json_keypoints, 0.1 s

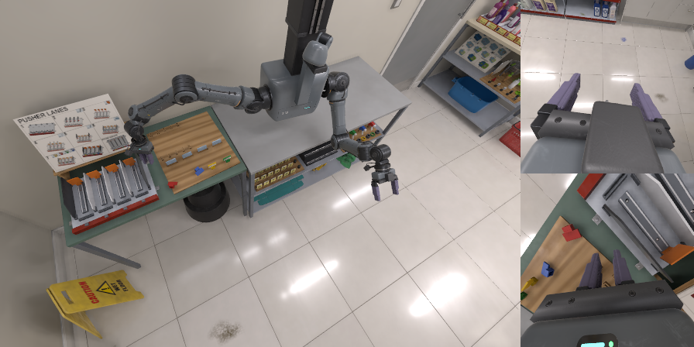R 58 -842 996, 24 -6 -97, -42 -90 -5, 24. L 675 220 1087, 78 0 -62, 0 -100 0, 94. Base. Camera 891 -546 2075, -46 20 -87, 34 94 4
{"right": {"points": [29.3, -834.9, 1112.3, 67.2, -822.2, 997.0, 48.5, -862.1, 995.0]}, "left": {"points": [580.6, 219.7, 1161.9, 674.6, 162.6, 1087.3, 674.7, 276.6, 1087.3]}, "base": [0.0, 0.0, 0.000]}

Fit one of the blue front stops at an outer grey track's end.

{"right": {"points": [29.3, -816.9, 1106.3, 72.1, -808.2, 992.4, 47.9, -845.0, 989.0]}, "left": {"points": [580.5, 219.7, 1161.6, 674.4, 162.6, 1087.0, 674.6, 276.6, 1087.0]}}
